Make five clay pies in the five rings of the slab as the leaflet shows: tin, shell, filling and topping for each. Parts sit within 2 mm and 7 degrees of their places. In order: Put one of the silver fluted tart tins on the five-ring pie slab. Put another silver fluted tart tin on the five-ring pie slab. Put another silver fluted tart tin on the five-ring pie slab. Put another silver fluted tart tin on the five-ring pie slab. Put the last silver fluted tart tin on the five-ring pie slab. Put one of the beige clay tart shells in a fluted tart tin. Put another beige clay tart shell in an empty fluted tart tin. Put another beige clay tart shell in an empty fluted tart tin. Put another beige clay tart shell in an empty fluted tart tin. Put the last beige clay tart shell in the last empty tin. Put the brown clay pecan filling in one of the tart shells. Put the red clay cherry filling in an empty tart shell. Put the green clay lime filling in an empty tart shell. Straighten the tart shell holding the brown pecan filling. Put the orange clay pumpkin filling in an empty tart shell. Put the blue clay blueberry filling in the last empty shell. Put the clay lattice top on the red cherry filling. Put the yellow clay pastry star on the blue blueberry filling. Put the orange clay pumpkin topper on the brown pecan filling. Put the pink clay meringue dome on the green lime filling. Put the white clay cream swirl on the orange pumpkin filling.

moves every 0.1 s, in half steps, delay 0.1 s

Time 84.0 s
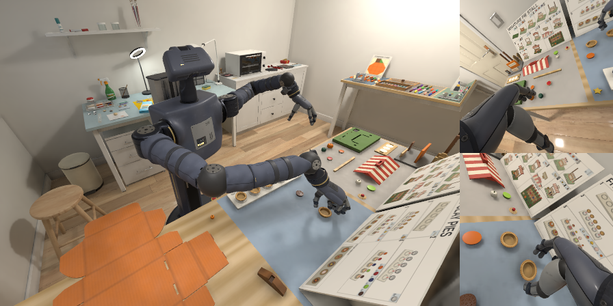C535 R586646365500600500594500467060t515509625i524584625m506584626r490540566l478539560e485594350 L591614481500600500412500548096t515512623i521394624m504394625r487393622l472396602e536593561

hold
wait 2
R498516501t500508500i500491500m500491500
R498530501t500502500i500498500m500498500
R498530501t500505499i500497500m500498499r500500498l501501498
R500518500t500504500i500495500m500494500r500501500l501500500
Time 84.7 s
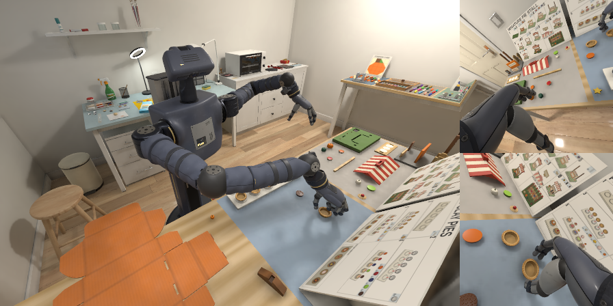C535 R585649365500600500594500467050t515514625i524579625m506579626r490540566l478539560e485596350 L591614481500600500412500548096t515512623i521394624m504394625r487393622l472396602e536593561

Ri500495500m500495500r500500501
R500502500t500504500i500495500m500495500r500500501l500500501
Rt500502500i500499500m500500499
Rt500504499m500499499r500500497l500501498
R500494500i499499500
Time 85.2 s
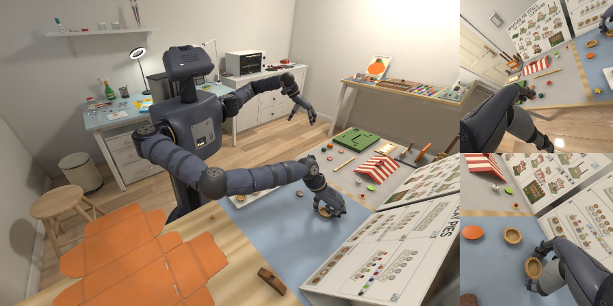C535 R585652365500600500594500467044t515517624i524576625m506576625r490540566l479539560e485597350 L591614481500600500412500548096t515512623i521394624m504394625r487393622l472396602e536593561

R500488500t500505500i499497500m500497500r500500497l500500497
R498474501t500504500r500500497l500500498
R496462501l500500498
R488448515t500505499r500501498l500501498
R477444530r500501498e490464489
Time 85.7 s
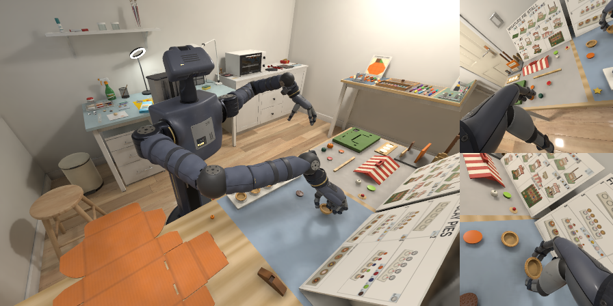C535 R585646366500600500594500466043t515517624i523575626m506575625r490540562l478540556e485595349 L591614481500600500412500548096t515512623i521394624m504394625r487393622l472396602e536593561

R462452552e484462485
R446468569e486472486
R439486578e487482488
R440494580e491486493
R438500580e497490499
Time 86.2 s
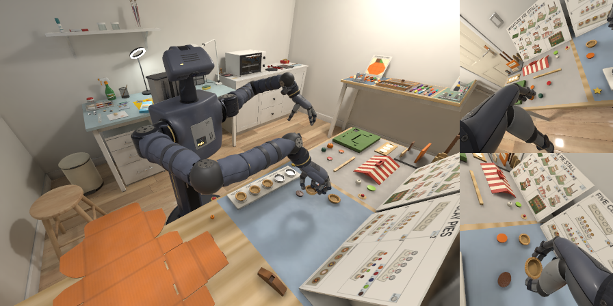C535 R573636382500600500594500466043t515517624i523575626m506575625r490541560l478541555e481587346 L591614481500600500412500548096t515512623i521394624m504394625r487393622l472396602e536593561

R439502582e504494505
R439502582e508490510
R440504580
R445512571
R456522559
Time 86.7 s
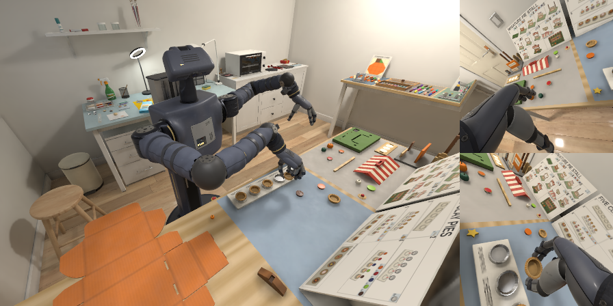C535 R557637404500600500594499466043t515517624i523575626m506575625r490541560l478541555e483585348 L591614481500600500412500548096t515512623i521394624m504394625r487393622l472396602e536593561

R471534538
R485538518
R496532506
R498522501
hold
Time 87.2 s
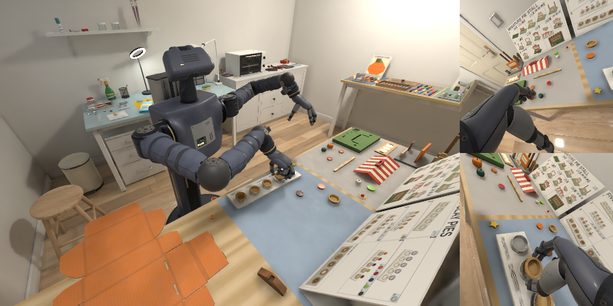C535 R552645411500600500594500466043t515517624i523575626m506575625r490541560l478541555e485589351 L591614481500600500412500548096t515512623i521394624m504394625r487393622l472396602e536593561

R500502500
hold
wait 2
R500506500t500502500i500499500m500499500
R498510501t500499500i500499500m500499500
R498508501t500498500i500502500m500502500
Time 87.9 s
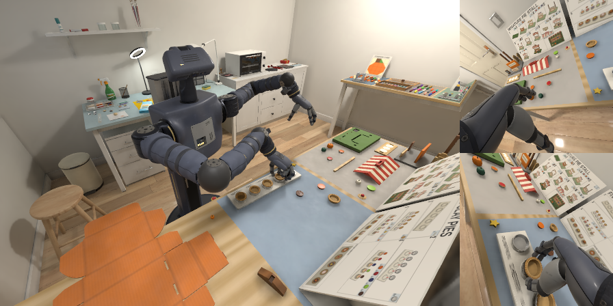C535 R552647411500600500594500467043t515517624i524576626m506575625r490541560l478541555e486590351 L591614481500600500412500548096t515512623i521394624m504394625r487393622l472396602e536593561

Rt500497500i500503500m500503500
R500496500t500497500i500505500m500505500
R500488500t500494500i500508500m500507500r500500502l500500501
R500476500i500506500r500499503l501499503e501482502
R506464498l501498503e497476497
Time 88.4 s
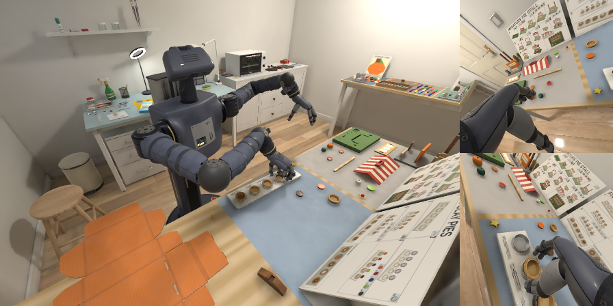C535 R552646411500600500594500467056t515511624i524583626m506582625r490541561l478541555e486591351 L591614481500600500412500548096t515512623i521394624m504394625r487393622l472396602e536593561

R523458487500498500500r500499503l501499503e498472501
R542460474500496500500r500500502l500500502
R565470461500494500500r500500502
R579484454500494500500l500500501
R585496452500494500500r500500501
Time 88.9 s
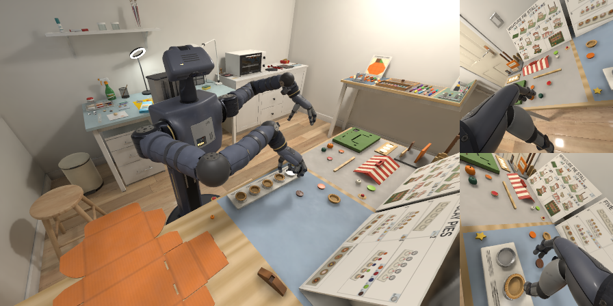C535 R563637405500600500595500470060t515509624i524585626m506584625r490540565l479539559e485585351 L591614481500600500412500548096t515512623i521394624m504394625r487393622l472396602e536593561

R585500452501494497500
R585500452501494497500e516510522
R585500452499494498500e522504532
R585502452499494498500
R585508452499494498500
